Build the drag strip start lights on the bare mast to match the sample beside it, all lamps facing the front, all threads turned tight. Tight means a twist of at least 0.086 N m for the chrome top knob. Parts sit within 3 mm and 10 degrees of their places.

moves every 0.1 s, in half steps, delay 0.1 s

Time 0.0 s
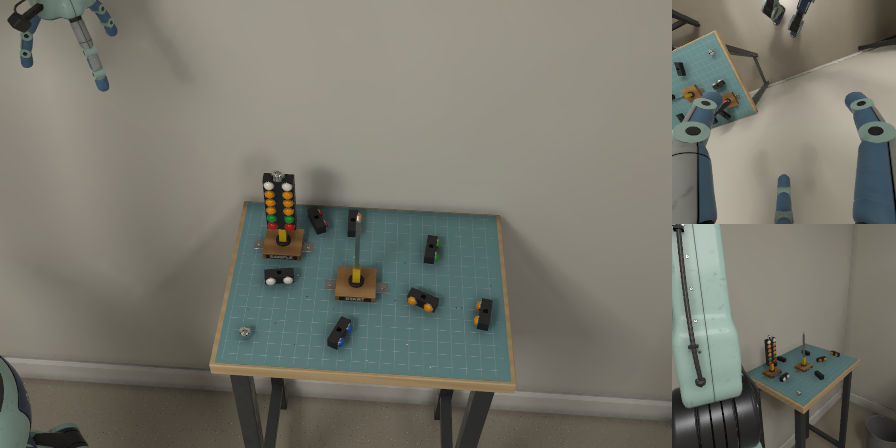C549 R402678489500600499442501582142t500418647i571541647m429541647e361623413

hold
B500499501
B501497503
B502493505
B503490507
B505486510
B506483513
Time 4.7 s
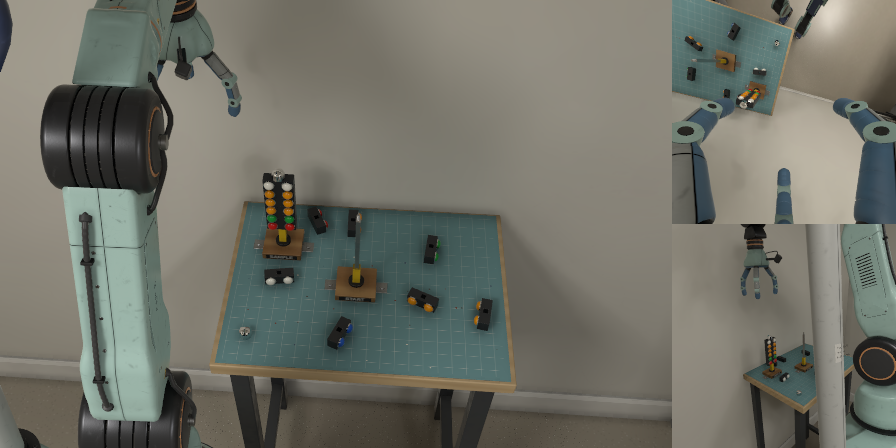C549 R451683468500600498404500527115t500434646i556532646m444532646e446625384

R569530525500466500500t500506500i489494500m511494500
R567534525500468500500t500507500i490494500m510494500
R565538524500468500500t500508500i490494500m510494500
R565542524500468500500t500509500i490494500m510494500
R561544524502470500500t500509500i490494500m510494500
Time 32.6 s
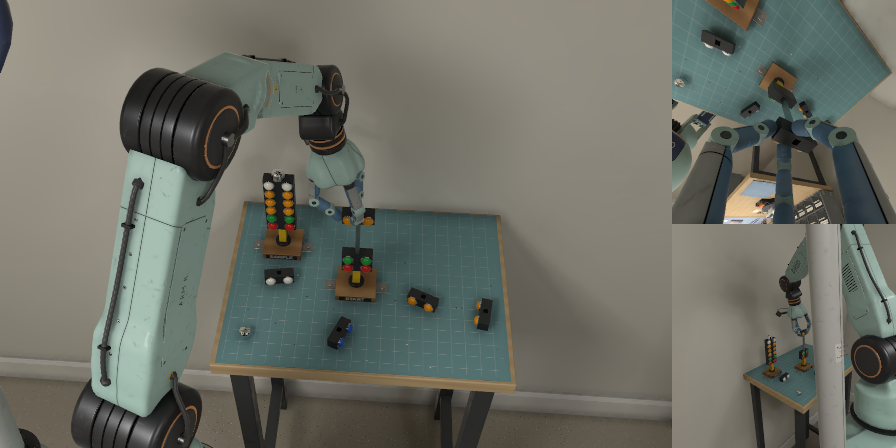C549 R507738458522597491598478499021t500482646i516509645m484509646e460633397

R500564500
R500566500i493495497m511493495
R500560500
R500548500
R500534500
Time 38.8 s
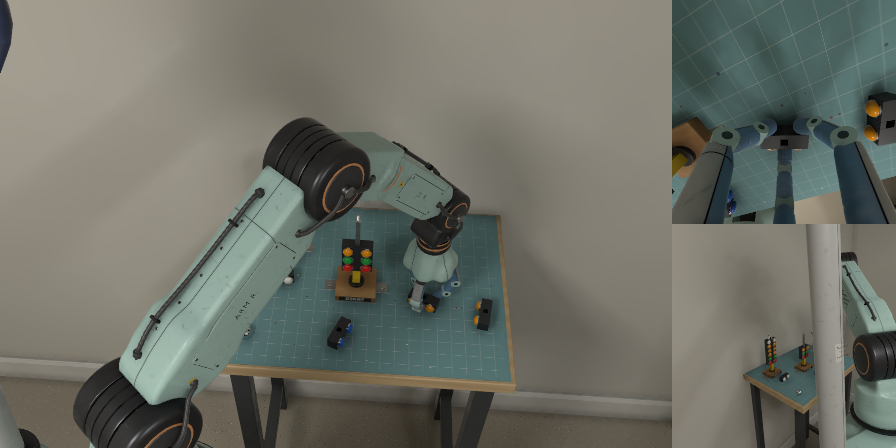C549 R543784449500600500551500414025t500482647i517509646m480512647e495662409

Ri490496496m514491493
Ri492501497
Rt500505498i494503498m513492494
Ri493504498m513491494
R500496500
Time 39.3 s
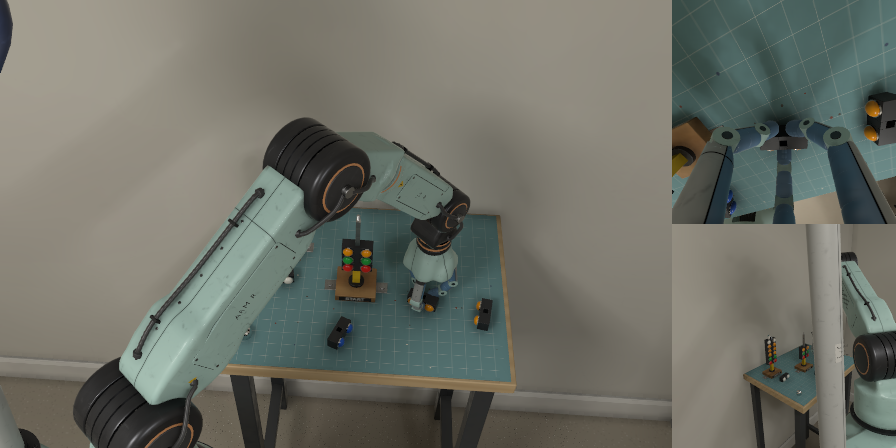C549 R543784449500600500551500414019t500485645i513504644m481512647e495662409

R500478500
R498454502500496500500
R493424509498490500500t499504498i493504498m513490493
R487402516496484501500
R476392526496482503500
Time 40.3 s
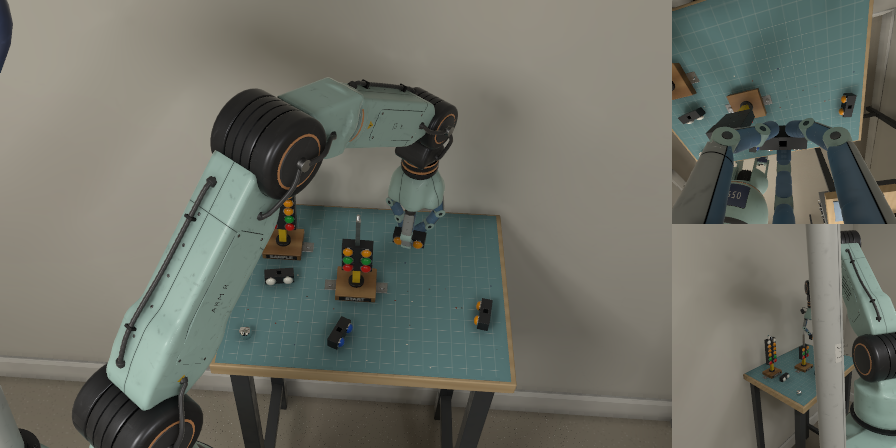C549 R533746458499600496568498427018t500485645i512504644m480511647e481645403

R425418514496480501500
R421436503494480501500
R436466494496482503500
R458492491496486503500
R479500493
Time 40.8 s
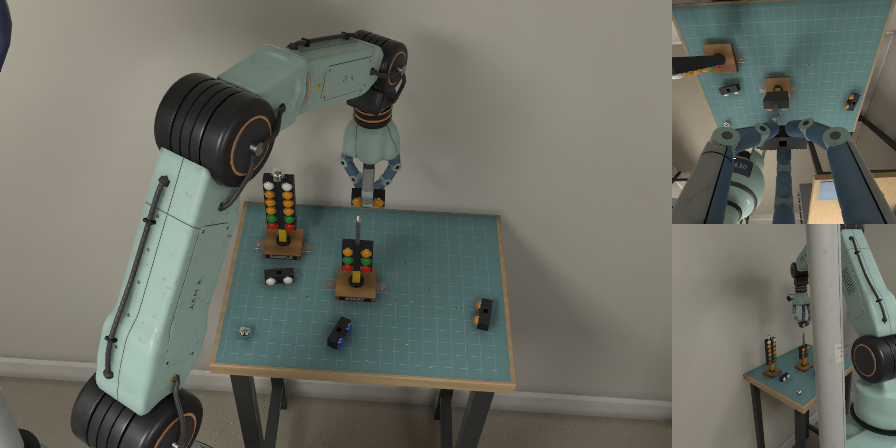C549 R514727461500600493581496441018t500485645i512504644m480511647e467635398

hold
Rt500505498i493501497
hold
R500504500
R502518500498502498500
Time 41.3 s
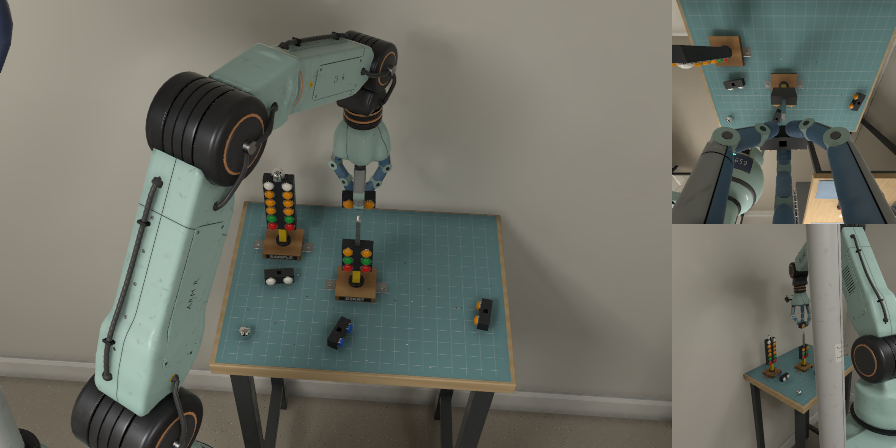C549 R512727460499600492582496443018t500485645i512504644m480511647e467635397

R502530500493506497500
R502532500m513491493
R500528500
R500524498
R500524498
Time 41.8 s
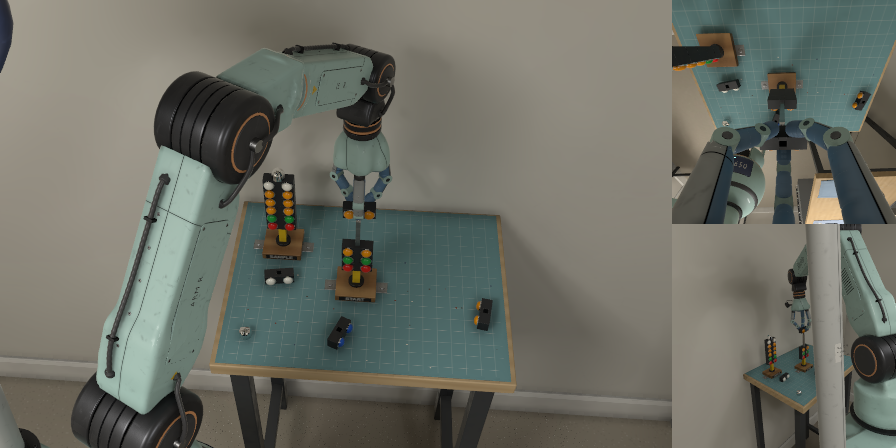C549 R512734460500599489580493441018t500485645i512504644m480511647e468637400

R500526500
R500530502
R500544500
R502556500
R502556500
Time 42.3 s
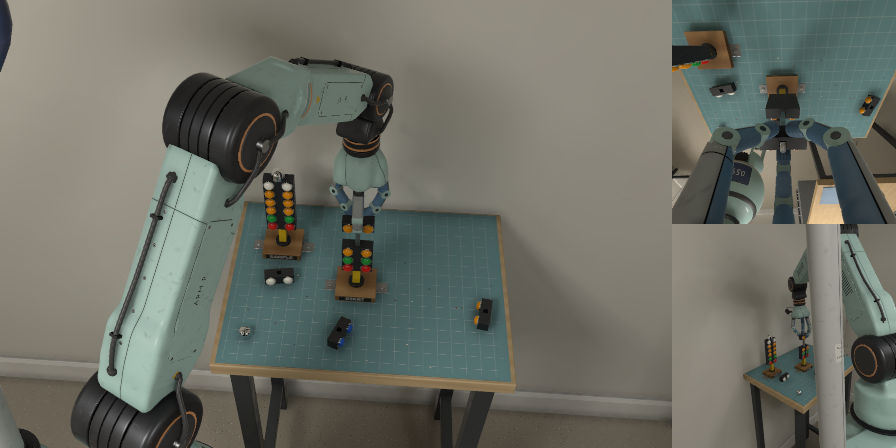C549 R512745460500599489580493441018t500485645i512504644m480511647e470640404

R500548500
R500534500
R502518500
R502508500
hold
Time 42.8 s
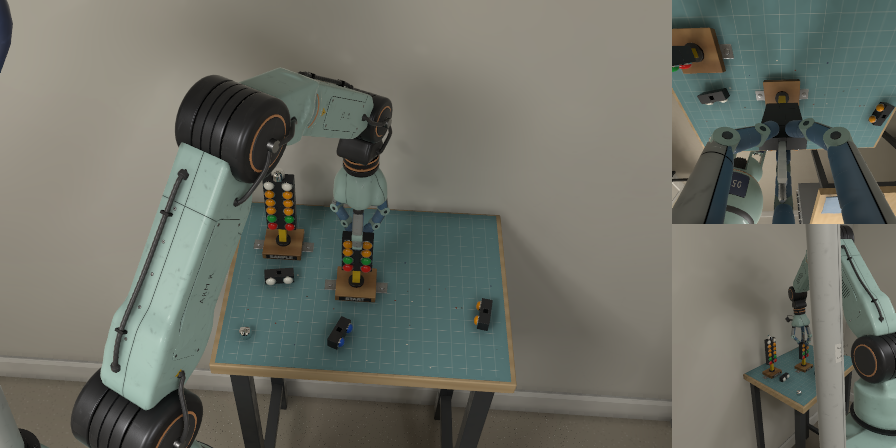C549 R512753460500599489580493441018t500485645i512504644m479511647e472643406

R500502500
hold
Rt500504498i495501499m510494496
Rt500501500i498500500m503498499
Rt500499500i501501500m499500500
Rt500496500i503502500m498501500
Rt500494500i505503500m496502500
Rt500486501i514510502m492505499
Rm494504499
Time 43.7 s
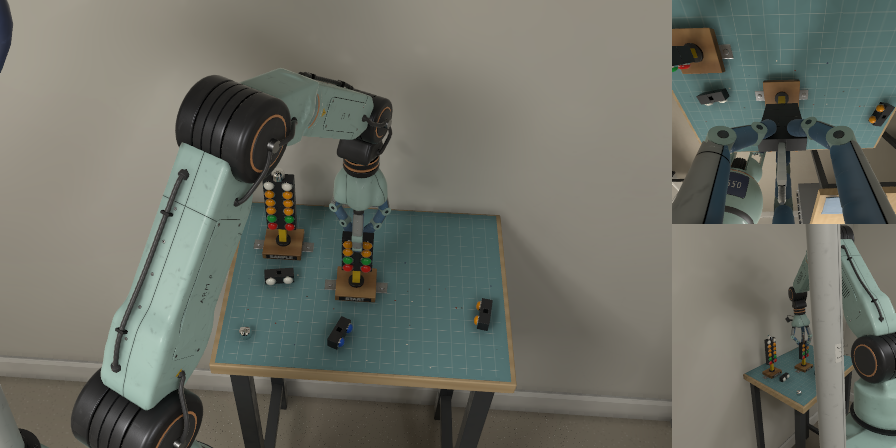C549 R512753460500599489580493441031t500477646i517507644m474513647e472643406

Ri509507502m499502499
hold
Ri501502501
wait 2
R500482500
R504464499
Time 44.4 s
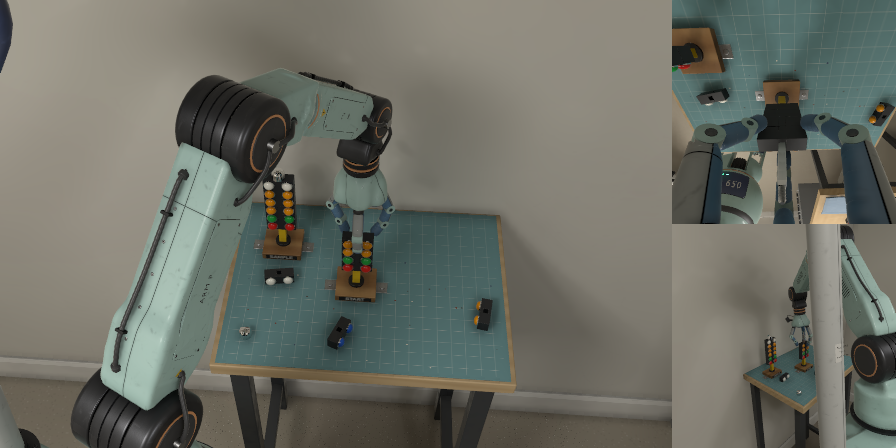C549 R512753460500599489580493441045t500470646i526515647m473516646e472643406

R520462499
R540472499502498500500
R572492496502492502500
R598510490505484503500
R608528478507480503500
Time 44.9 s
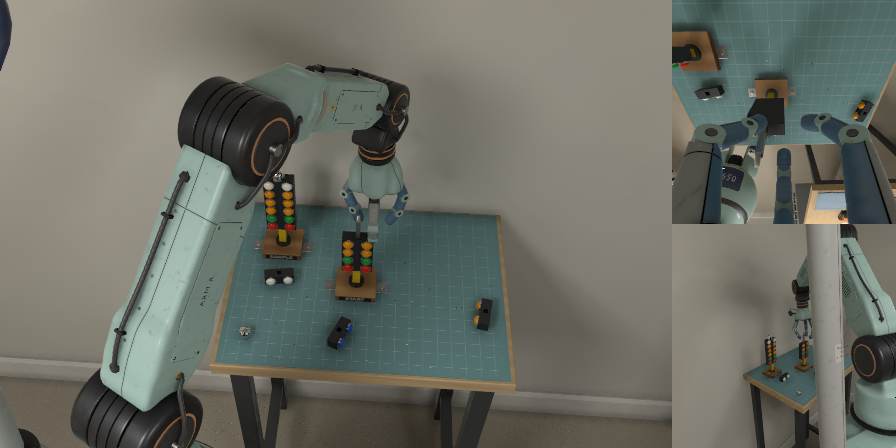C549 R524746459500600490583495444045t500470646i526515647m473516646e478645405

R606536468508480501500
R601544461508480501500
R598548457506480499500
R594552454506480499500
R591556452506482499500
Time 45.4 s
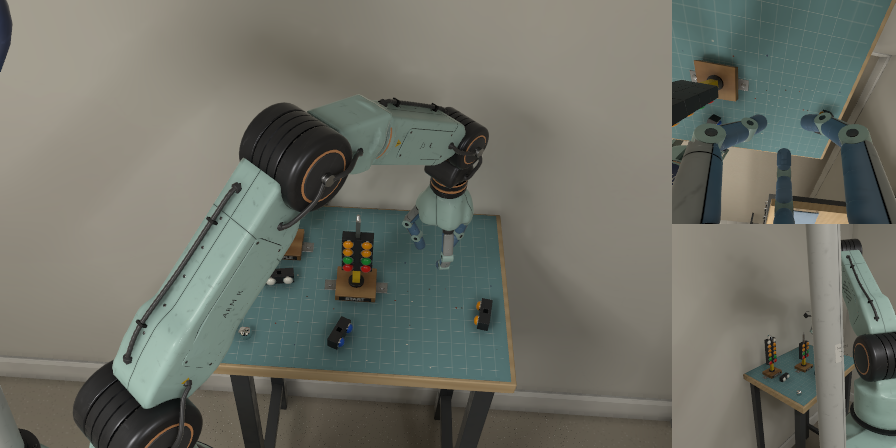C549 R552757450499600497592500461045t500470646i526515647m473516646e494656403

R586558453504484497500
R578558457504486497500
R556548468
R533536480502496498500
R513518494
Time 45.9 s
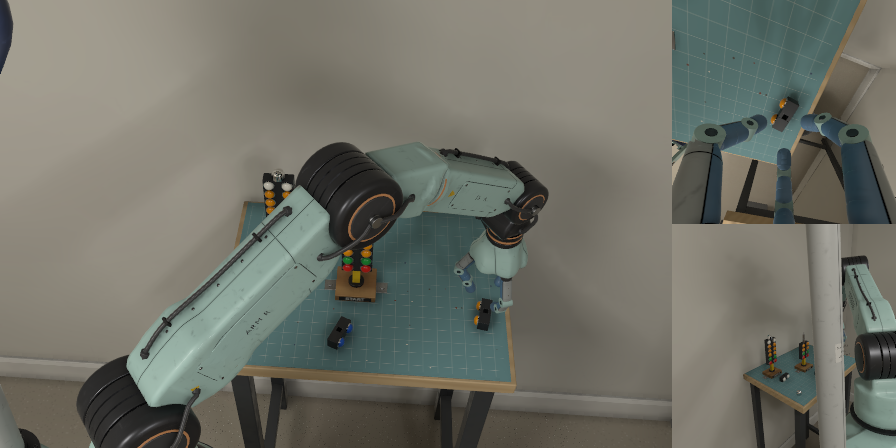C549 R571772439499600500596501472045t500470646i526515647m473516646e506667401

R504506497
hold
hold
R498524500500498500500
R498550500500496500500
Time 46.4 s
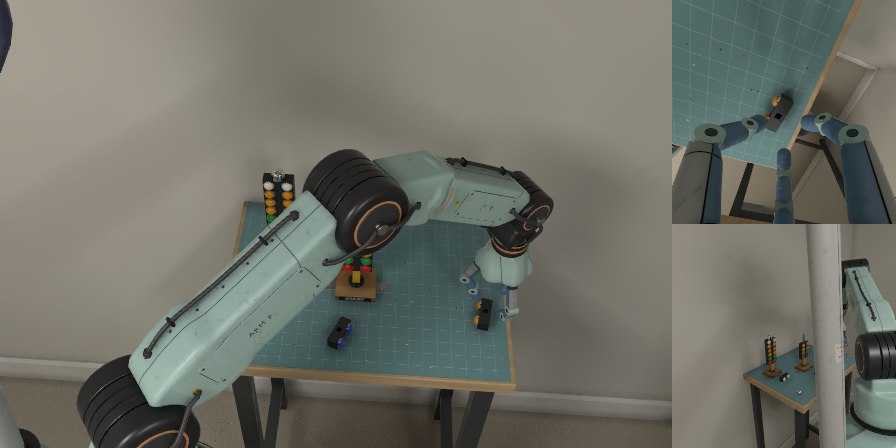C549 R572775439500600500596500473045t500470646i526515647m473516646e507669401

R498556500
R500542500
R500524500
R500508500
hold
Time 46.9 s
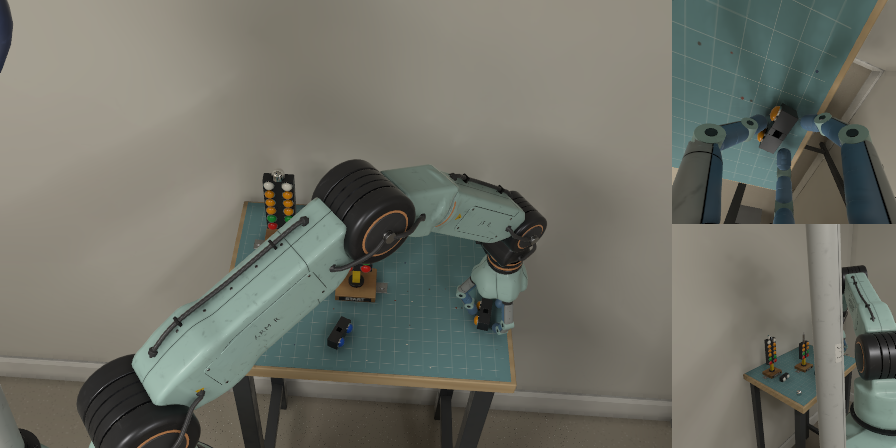C549 R572784439500600500597500474045t500470646i526515647m473516646e509674402

Rt500504500i496497500m504498500
hold
Rt500504500i495497500m504498500
Rt500504500i495498500m504498500
Rt500504500i495498500m504498500
Rt500504500i495497500m504498500
